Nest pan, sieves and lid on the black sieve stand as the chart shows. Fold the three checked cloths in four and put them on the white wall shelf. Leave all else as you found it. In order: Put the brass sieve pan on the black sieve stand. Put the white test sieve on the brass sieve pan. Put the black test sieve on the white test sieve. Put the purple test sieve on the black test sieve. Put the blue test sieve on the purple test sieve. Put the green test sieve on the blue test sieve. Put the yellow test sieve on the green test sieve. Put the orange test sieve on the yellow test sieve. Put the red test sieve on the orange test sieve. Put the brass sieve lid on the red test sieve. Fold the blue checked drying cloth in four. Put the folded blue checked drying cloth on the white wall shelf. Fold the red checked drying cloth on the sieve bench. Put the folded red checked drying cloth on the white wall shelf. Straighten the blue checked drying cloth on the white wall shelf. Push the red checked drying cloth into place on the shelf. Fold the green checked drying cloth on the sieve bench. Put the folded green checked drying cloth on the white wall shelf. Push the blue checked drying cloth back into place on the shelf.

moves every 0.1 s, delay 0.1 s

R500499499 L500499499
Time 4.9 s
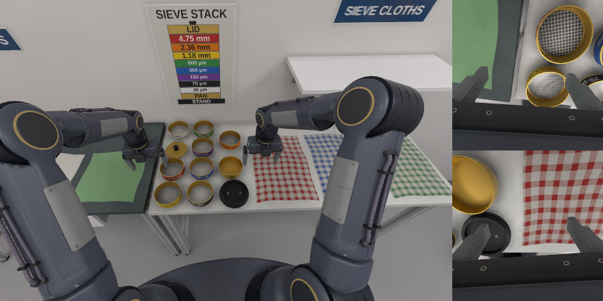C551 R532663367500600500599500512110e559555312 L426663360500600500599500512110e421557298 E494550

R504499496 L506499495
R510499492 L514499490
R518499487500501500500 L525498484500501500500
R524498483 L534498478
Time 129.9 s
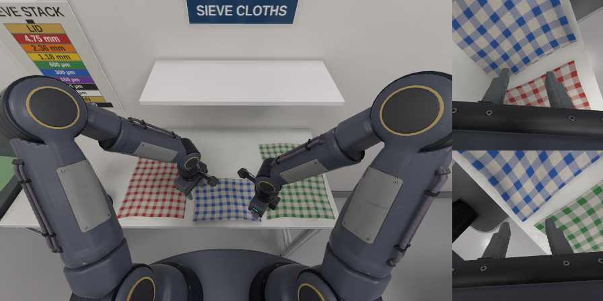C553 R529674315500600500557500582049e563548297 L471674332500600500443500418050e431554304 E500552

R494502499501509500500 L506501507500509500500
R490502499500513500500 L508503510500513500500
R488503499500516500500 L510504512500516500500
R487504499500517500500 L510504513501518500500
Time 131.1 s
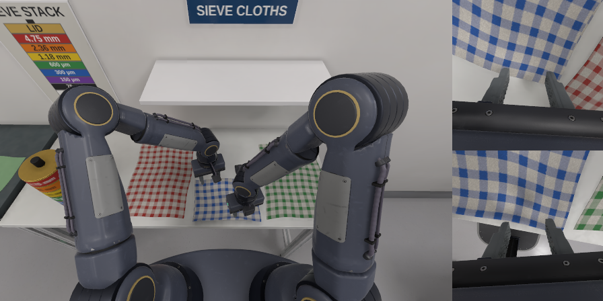C553 R512680315500600500597500524049e540550301 L486680348500600500403500476050e436569319 E500552

R469512502500515500500 L532512504500515500500
R473510502500512500500 L527510502500512500500
R482507501500508501500 L519506500501508500500
R491503500500504501500 L510503499501504500500
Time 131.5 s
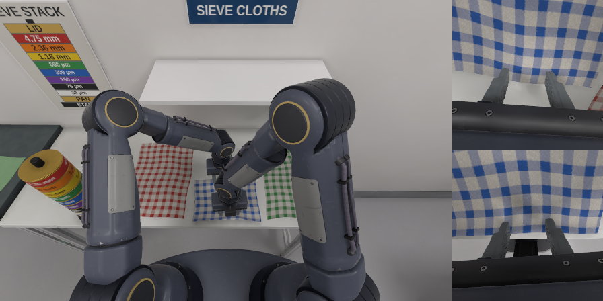C553 R501684316501600500600499507049e530553302 L496684349500600500400500493050e442574323 E500552

hold
hold
hold
R500501499 L500501499
R500503499 L500503499
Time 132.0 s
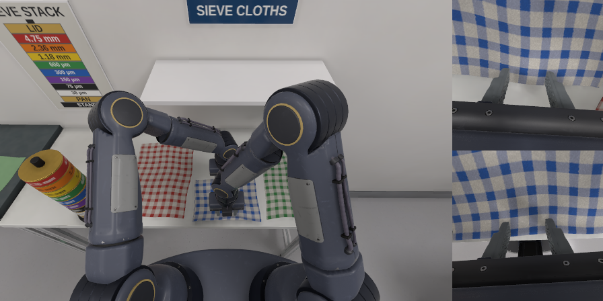C553 R500685316500600500600500505049e528554303 L498685349500600500400500495050e444575324 E500552

R500506499 L500505499
R500507499 L500506500
R500507499 L500507499
R501507499 L500507499
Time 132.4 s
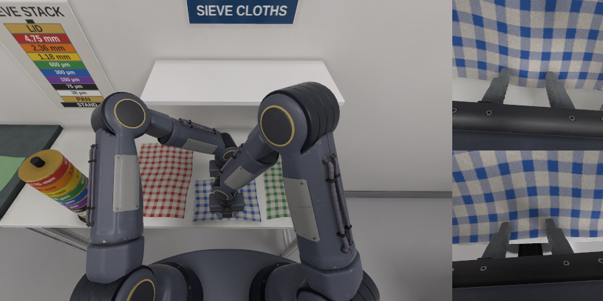C553 R500688316500600500600500505049e526556304 L498687349500600500400500495050e445576325 E500552

R501506499 L500506499
R500504499 L500504500
hold
L500501499
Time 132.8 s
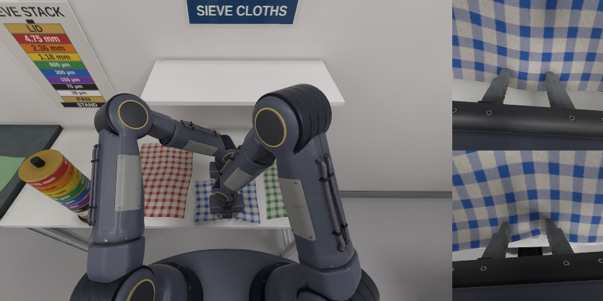C553 R500690316500600500600500505049e524557305 L498690349500600500400500495050e445578326 E500552

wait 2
R500501499500500500494 L500501499500500500492
hold
R500502499
hold
L500502499
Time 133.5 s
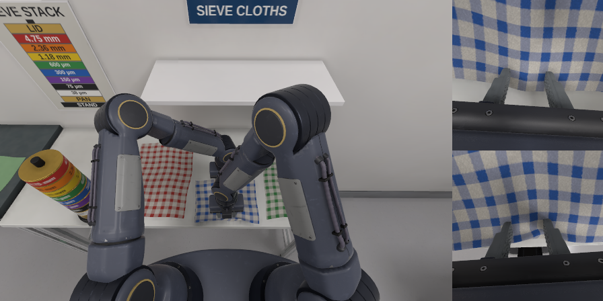C553 R500690316500600500600500505043e524557305 L498690349500600500400500495042e445578326 E500552

hold
R501501499500500500493 L500502499500500500494
hold
hold
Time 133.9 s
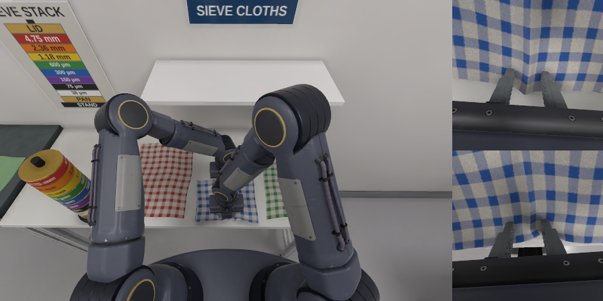C553 R500690316500600500600500505037e524557305 L498690349500600500400500495037e446578326 E500552

hold
R501501499500500500494 L500502499500500500493
hold
hold
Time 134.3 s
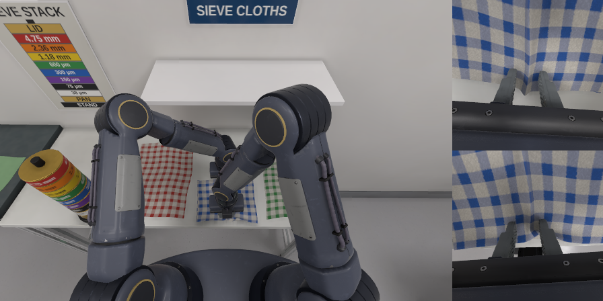C553 R500690316500600500600500505031e524557305 L498690349500600501400500495031e446578326 E500552

hold
R501501499500500500493 L499502499500500500493
hold
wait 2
R501501499500500500493 L500502499499500500493
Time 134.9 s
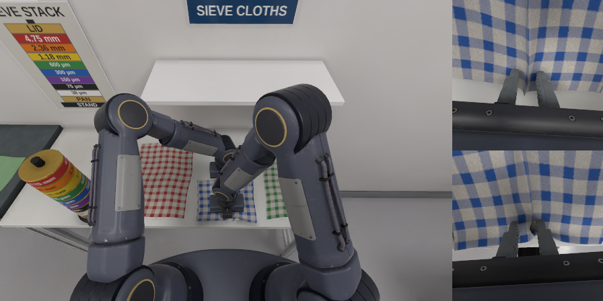C553 R500690316500600500600500505024e524557305 L498690349500600501400500496024e445578326 E500552

hold
hold
hold
R500502499500500499493 L500502499500500500493
hold
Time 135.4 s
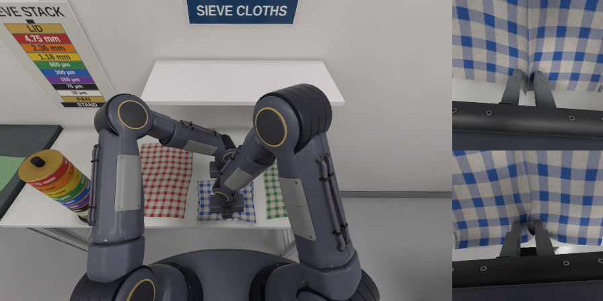C553 R500690316500600500600500505018e524557305 L498690350500600500400500496018e445578326 E500552

hold
hold
R501502498500500500495 L500502499500500500496
hold
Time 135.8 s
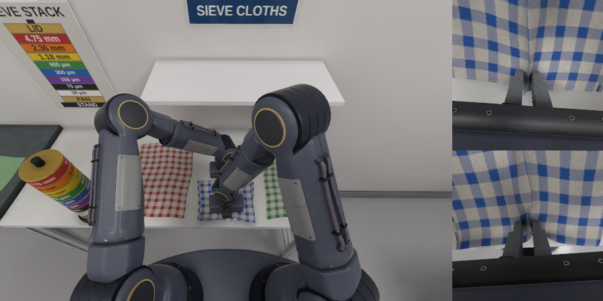C553 R500690316500600500600500505013e524557305 L498690350500600500400500495011e445578326 E500552

hold
hold
L499502499500500500495
hold
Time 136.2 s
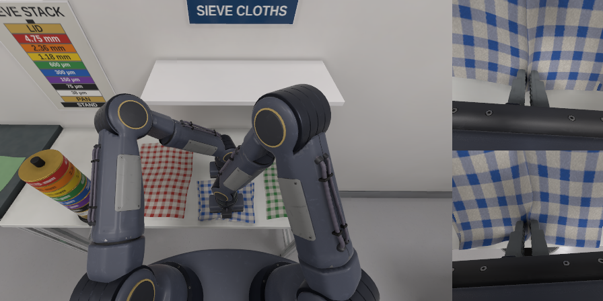C553 R499690316500600500600500505008e524557305 L498690349500600500400500495006e445578326 E500552

hold
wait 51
R501498498 L499498499
R501495498 L499494499
R501491498 L500490499
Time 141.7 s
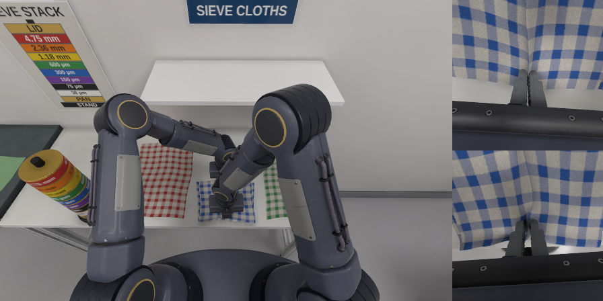C553 R500689316500600500600500505007e524557305 L498689349500600500400500495002e445578326 E500552

R500487499500500500495 L501486499
R500485499 L501485499
R500485499 L500485499
R501486499 L500486499
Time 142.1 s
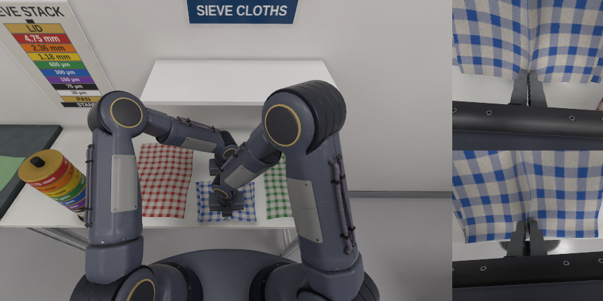C553 R500684316500600500600500505006e528554302 L498684349500600500400500495002e444575324 E500552

R500487499 L500486499
R500489499 L500489499
R500492499 L500493499
R500496500 L500496499
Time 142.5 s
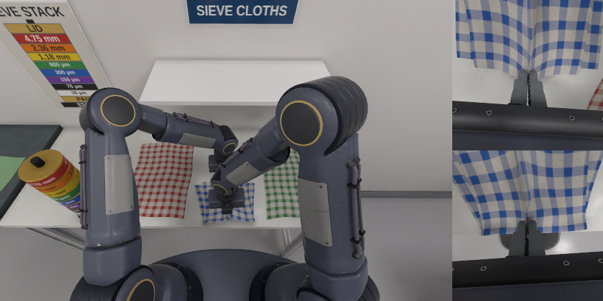C553 R500679316500600500600500505002e532550300 L498678349500600500400500495002e442572322 E500552

hold
hold
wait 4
R501500498
hold
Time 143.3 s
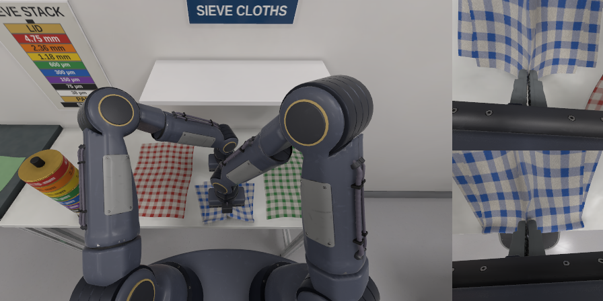C553 R500678316500600500600500505002e532550299 L498678349500600500400500495002e442571322 E500552

R500500499
hold
L500500500
R500503499 L501503500
R500506499 L501506499
R500510500 L500510499
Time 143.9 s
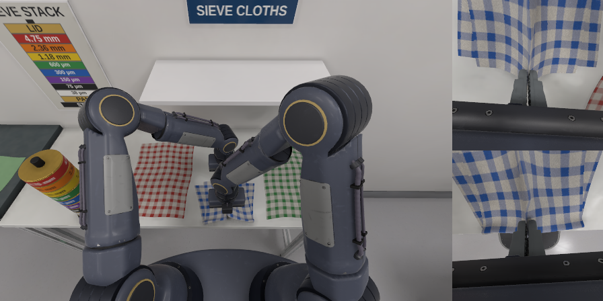C553 R500678316500600500600500505002e532550300 L498678349500600500400500495002e442572322 E500552

R500512499 L500512499
R500513499 L500513499
R500513499 L500513499
R500514499 L500513499
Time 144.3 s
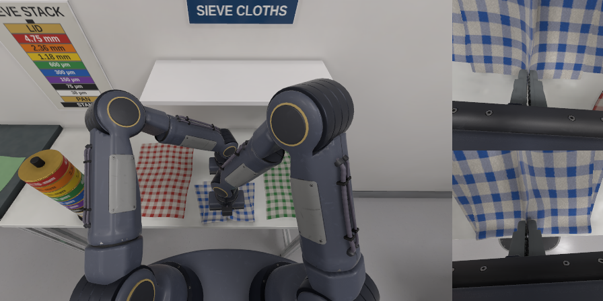C553 R500683316500600500600500505002e528553302 L498683349500600500400500495002e444574324 E500552

R501513499 L501513500
R501511499 L500510500
R501508498 L500507499
R501506498
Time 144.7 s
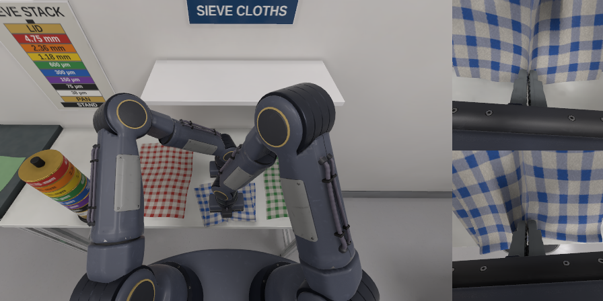C553 R500688316500600500600500505002e524556304 L498689349500600500400500495002e445578326 E500552

R501503498500500500500
hold
hold
R501503497500500500511 L500501500501500500511
hold
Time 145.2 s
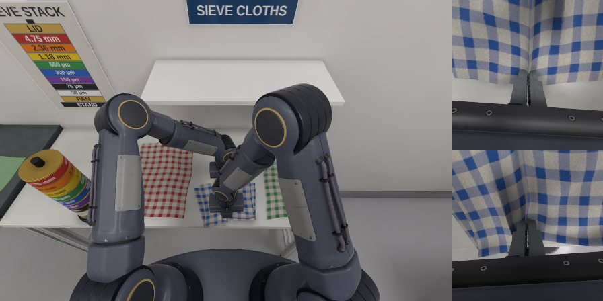C553 R500689316500600500600500505002e524557305 L498690349500600500400500495002e445578326 E500552

hold
L500501500500500500500
hold
hold
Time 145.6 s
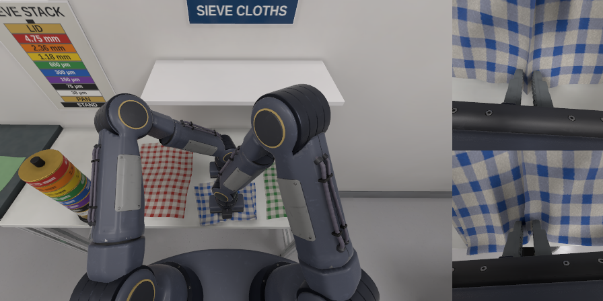C553 R500690316500600500600500505013e523557305 L498690350500600500400500495013e446578326 E500552

R501501499500500500514 L500501499500500500514
hold
hold
hold
R501501499500500500513 L500501499500500500513
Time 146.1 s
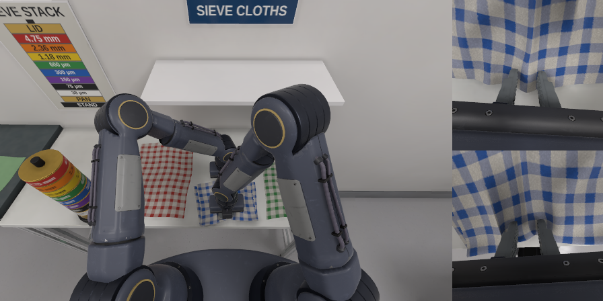C553 R500690316500600500600500505027e523557305 L498690350500600500400500495027e445578326 E500552

hold
hold
hold
R500501499500500500514 L499501499500500500514
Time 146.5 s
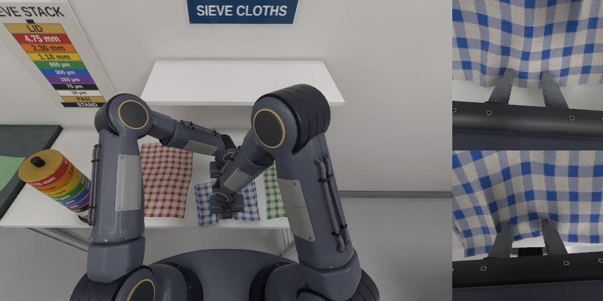C553 R500690316500600500600500505039e523557305 L498690350500600500400500495039e445578326 E500552

hold
R501501499
hold
R501501499500500500514 L500501499500500500514
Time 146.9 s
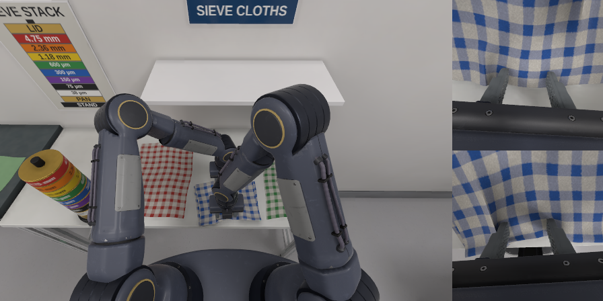C553 R500690316500600500600500505053e523557305 L498690350501600500400501495053e445578326 E500552

hold
hold
hold
R501501499500500500514 L499501499501500500514
hold
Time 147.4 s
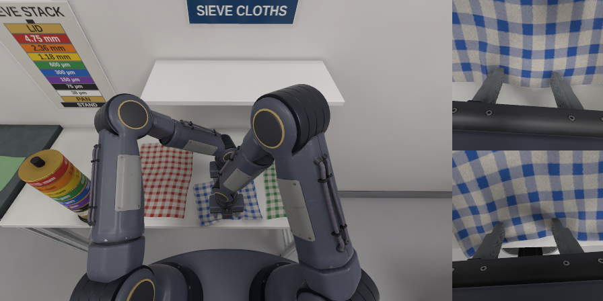C553 R500690316500600500600500505066e523557305 L498690350501600500400501495066e445578326 E500552

hold
hold
R501501499500500500514 L499501498500500500514
hold
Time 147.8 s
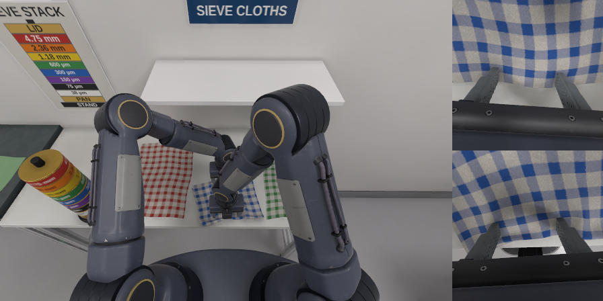C553 R500690316500600501600500505086e523557304 L498690350501600500400501495086e445578326 E500552

L499501499
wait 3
R502501497 L500501498
R503501495 L501501496
R503501493 L502501494
R504501492 L502501492
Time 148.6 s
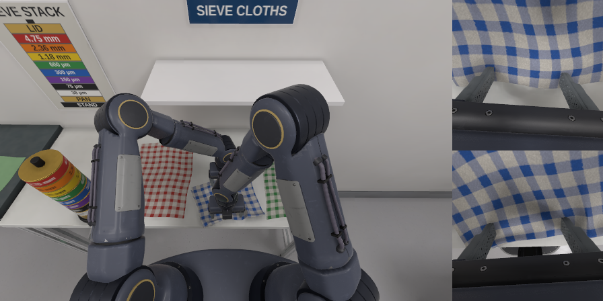C553 R500690315500600501600500505093e523557304 L499690349501600500400501495093e446577326 E500552

R504501491 L502501491
R504501491 L503501492
R503501493 L503501493
R503501495 L502501495
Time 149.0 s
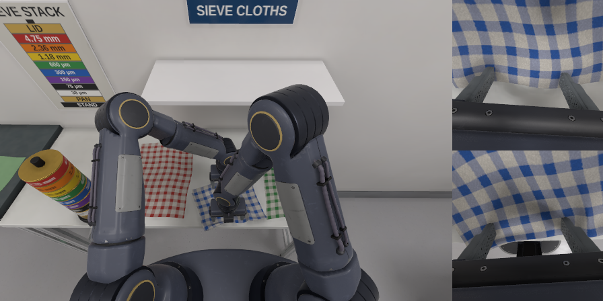C553 R501690313500600501600500505093e522556302 L500690346500600500400500495093e447576325 E500552

R502501496
L500501498
hold
hold
R501491498499500500490 L500490498500501500490
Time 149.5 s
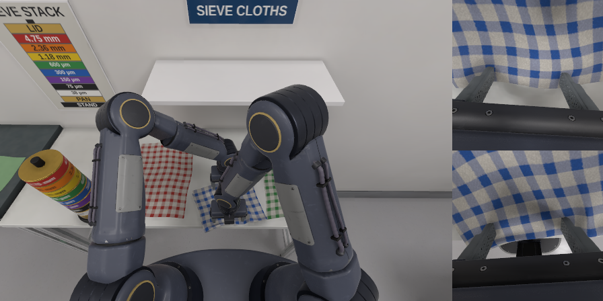C553 R501690312500600501600500505093e521556302 L500690345500600501400501495093e447576325 E500552

R503480498499500500490 L499480497500500500490
R508475499500496500480e530484493 L494475496500496500480
R514476499500491500474 L486476495500491500473
R519482500500487500500 L481481495500487500500
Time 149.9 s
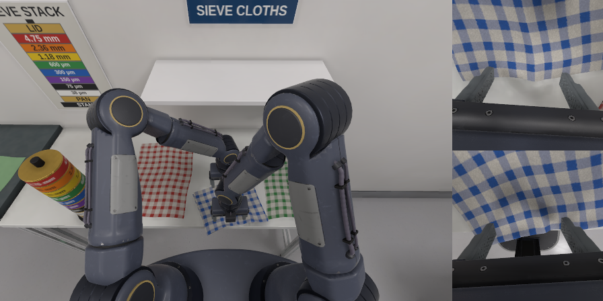C553 R503683311500600500600500508086e529551300 L499683344500600500400500493093e445572322 E500552

R523488501500484500489 L479488494499483500478
R525491501500482500500 L477492493499482500500
R526492501500482500494 L476492492500482500494
R526493500500482499500 L477492491500482501500
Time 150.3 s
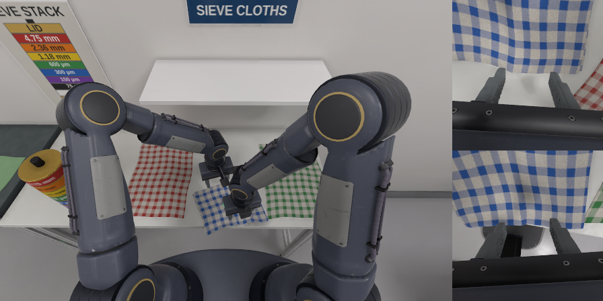C553 R512676312500600500595500531061e543547298 L489676342501600500405501469061e438564316 E500552

R526494502500482499500 L478494489500482500500
R522496503500482500500 L482496490500482500500
R517497502500482500500 L487497491500482500500
R515498502500483500500 L490498491500483500500
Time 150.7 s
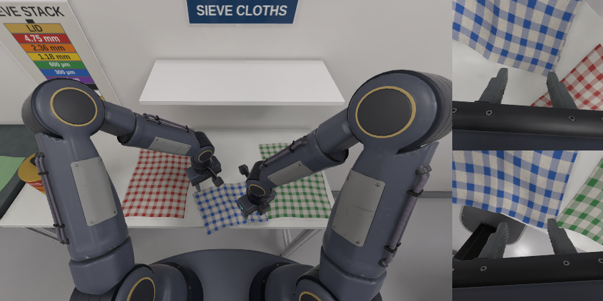C553 R523674313500600500583500556055e556546297 L480674338501600500417501444055e433559310 E500552

R516499503500482500497 L490499489500482500497
R517499504500482500497 L489499489499482500497
R516499504500482500500 L490498489499483500500
R516499504501482499500 L489499489500482500500
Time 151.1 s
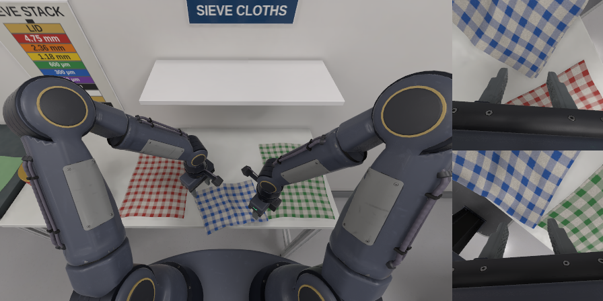C553 R530673315500600500565500576052e564547296 L475673334501600500435501424055e432555306 E500552

R517498504501482499500 L489499489500482501500
R516498503500482500500 L490499489500482501500
R516499504500482500500 L490499488500482500500
R516499504500482500500 L490498488500482500500
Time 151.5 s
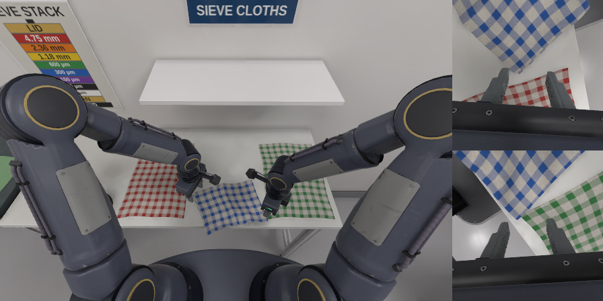C553 R538673317500600500541500591052e571547294 L471673330500600500459500409052e433552302 E500552

R517499504500482500500 L489499488500482500500
R517499503500482500500 L489499489500482500500
R516499503500483500500 L490499489500483500500
R512499503501486500500 L492499491500486500500
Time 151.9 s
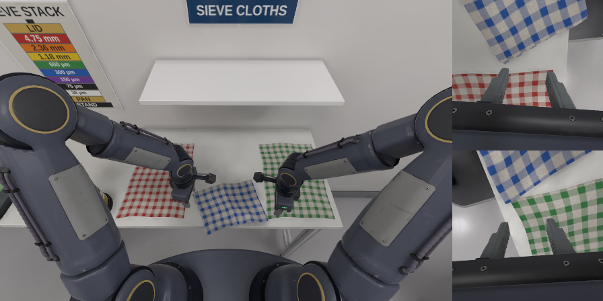C553 R545673319500600500515500599052e577548292 L466673325500600500485500401052e432549298 E500552

R508499502501491499500 L494499494500491500500
R504499500500496499500 L497499497500496500500
R501499500500498500500
hold
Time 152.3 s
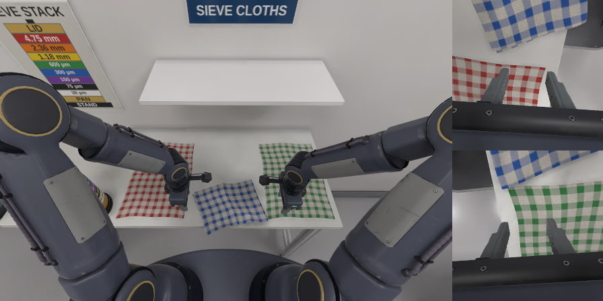C553 R549673320500600500500500600052e580549290 L464672322500600500500500400052e432547296 E500552

L500500499500500500500
hold
hold
R496500497500504500500 L503500502500504500500
R492501496500509500503 L506500505500508500503
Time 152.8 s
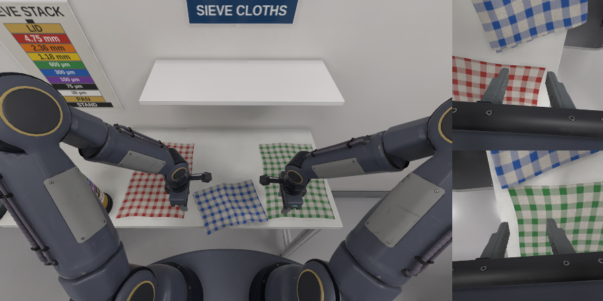C553 R549673320500600500500500600052e580549290 L464673323500600500500500400052e432547296 E500552

R489501495500513500500 L508501508500512500500
R486502494500515500506 L510502509500515500506
R485502493500516500500 L512502510500517500500
R485502493500517500503 L512502510500517500503
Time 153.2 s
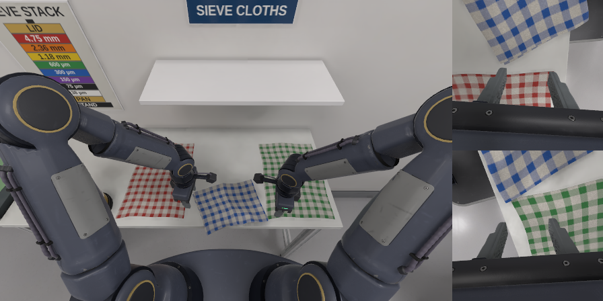C553 R543674318500600500523500597058e575548293 L469673327500600500477500403058e433550300 E500552

R484501493500517500500 L512502510500517500500
R484502493500517500503 L512501511501517500503
R485502493500517500500 L512501511501517500500
R486502494500516500503 L512502510500516500503
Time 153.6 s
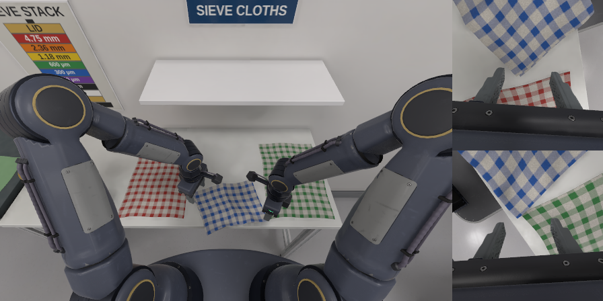C553 R536675315500600500547500588064e568547295 L474674332500600500452500412064e434554305 E500552

R485502493500516501500 L512502510500516500500
R485501493500517501500 L512502510500516500503
R485501494500517500500 L511501510500516500500
R485502494500516500505e484501506 L512502510500516500500
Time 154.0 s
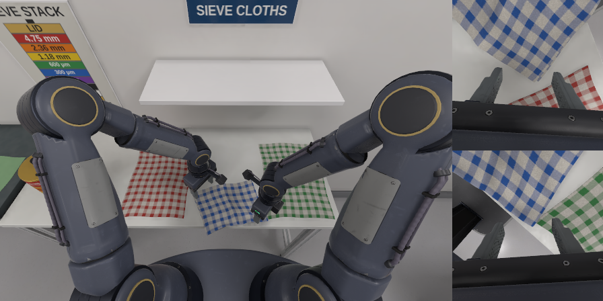C553 R530675313500600500566500575067e562547296 L478675336500600500434500424070e435557309 E500552

R486503495500516500500 L511503508501516500500
R486504495500517500500 L513503507501517499500
R479506495500517500500 L518506507500517500500
R473509495500516500500 L523509508500516500503
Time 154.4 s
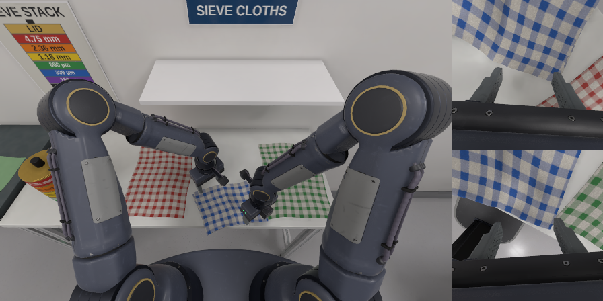C553 R523677311500600500583500556072e554547298 L484677340500600500417500444070e436561313 E500552

R471511496500516500500 L527511507500516500500
R472511497500516501500 L526511505500516500500
R479509498500512501500 L520508502501513499500
R485506498500508500500 L514505501501508499500
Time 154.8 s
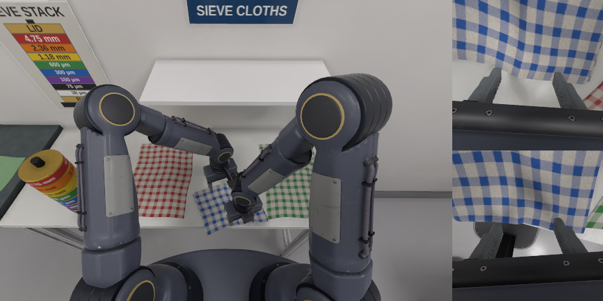C553 R511682310500600500594500535072e539550301 L495682343500600499406500465073e443568320 E500552

R492502498501504500500 L507502500500504500500
hold
R501500499500500500500
hold
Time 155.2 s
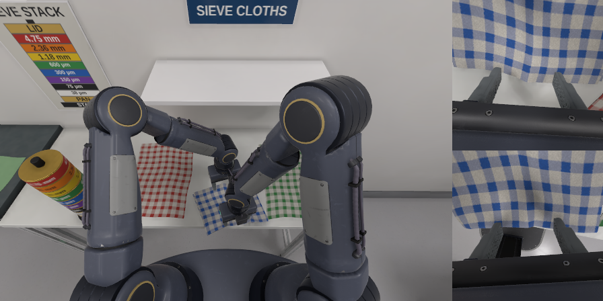C553 R508683309500600500596500529072e533551301 L498683344500600500404500471073e446570321 E500552

L500500499
R500501499 L500502499
R500503499 L500504499
R500506499 L500505500
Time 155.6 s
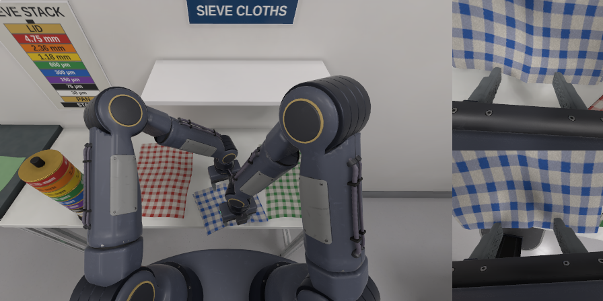C553 R509684309500600500596500529072e533551301 L498684344500600500404500470073e446571322 E500552

R500507499 L500507500
R500508499 L500508499
R500508500 L500508499e500507504
R500508499 L500508499e500507504
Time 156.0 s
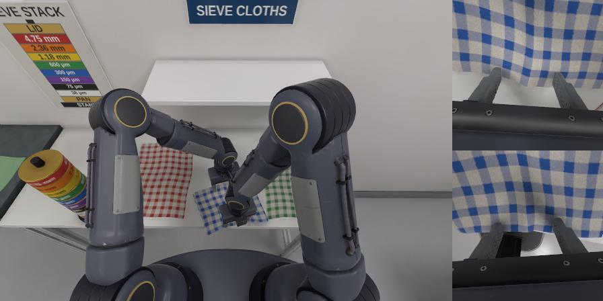C553 R509687309500600500596500530072e529553302 L498687344500600500404500470073e447572323 E500552

R500508499 L500507499e502506503
R500506499 L500506499e502504503
R500504499 L501504499e501503502
Le501503502
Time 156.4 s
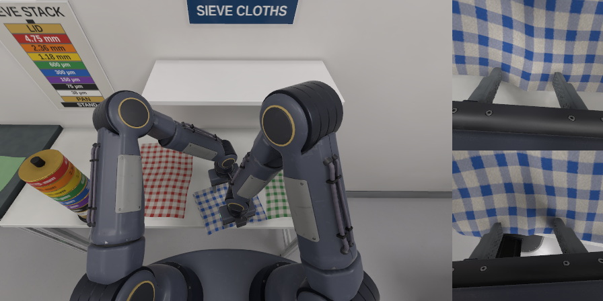C553 R508690310500600501596499530072e526555304 L498690344500600500404500471073e447575324 E500552

hold
hold
hold
R501504499499500501496 L500504499500500500494
hold
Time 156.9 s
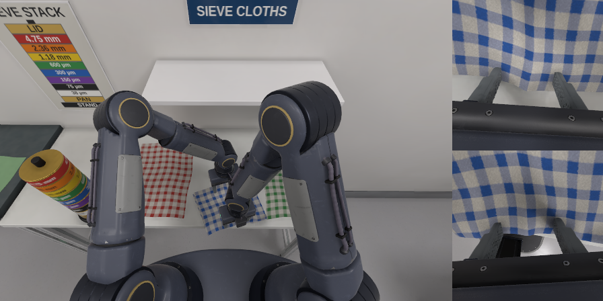C553 R509690310500600500596500530072e526555304 L498690344500600500404500471073e447575325 E500552

hold
hold
hold
R500504499
R500504499500500500495 L500504499500500500496
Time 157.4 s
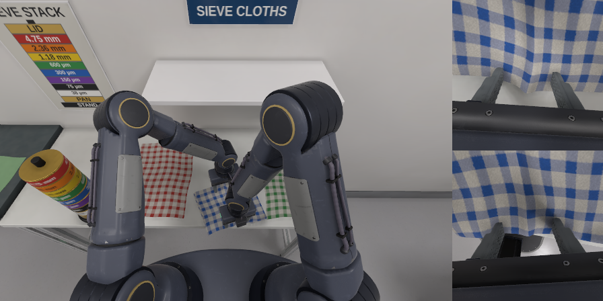C553 R509690310500600500596500530068e527555304 L498690344500600500404500471067e447575325 E500552

hold
hold
hold
R500504499499500501496 L500504498500499500496
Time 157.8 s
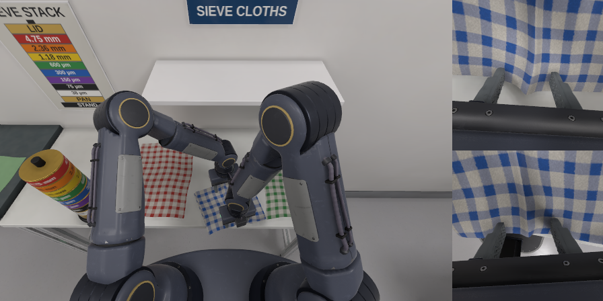C553 R508690310500600501596499530063e526555304 L498690344500600500404500471063e447575325 E500552

hold
L499504499500500500500
R500504499500500500500
R500504499500500500495 L499504499500500500495
